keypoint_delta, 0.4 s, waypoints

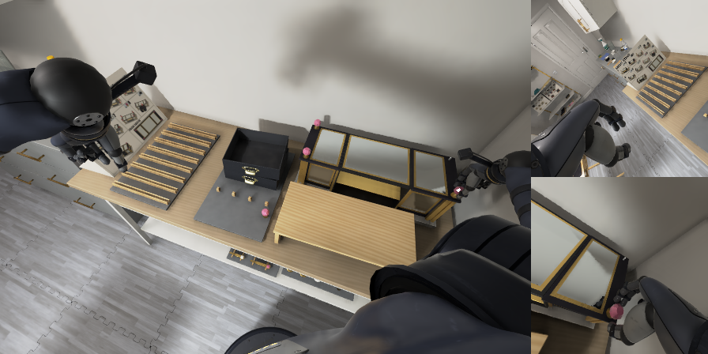R 617 622 434, -5 99 -10, 52 11 85, 36, tips 15 21 125, 24 72 125, 6 72 126, -10 41 66, -21 39 59. L -297 352 316, 0 100 -1, 82 0 -57, 29, tips 15 -25 124, 24 -68 125, 7 -69 125, -10 -40 66, -21 -39 60. Base. Head -25 52. Camera 826, 0 79 62, 100 0 0

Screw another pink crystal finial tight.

R497500501529501506487497494t500506500i500494500m500493500r500499500l500499499 L500500500503500498496500504t500500500i500500500m500500500r500501499l500500500 B500500501
